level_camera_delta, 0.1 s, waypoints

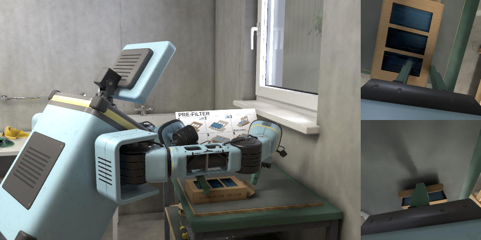R 281 473 1274, -23 97 -4, 21 1 -98, 0. L 82 467 1192, 32 94 8, 20 2 -98, 46. Base. Camera 1294, 0 17 98, 100 1 0

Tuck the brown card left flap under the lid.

R497506500501500499500 L500516502497499502497 B500500500
